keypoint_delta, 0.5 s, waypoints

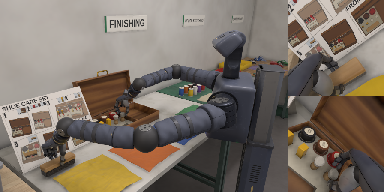R -112 601 1415, -1 100 0, -85 -1 53, 38, tips 15 20 124, 23 73 126, 6 73 125, -10 40 66, -21 39 59. L -351 630 950, 0 100 0, 78 -1 -63, 39, tips 15 -19 124, 24 -72 126, 6 -72 125, -9 -41 57, -21 -41 52. Base. Camera 680, 1 33 94, 100 -3 0

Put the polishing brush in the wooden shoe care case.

R527440518505501498497501503t500500500i500500500m500500500r500501500l501500500 L527425529487501510510500491t502477495i499511498m500512496r499497498l500500500 B500500500
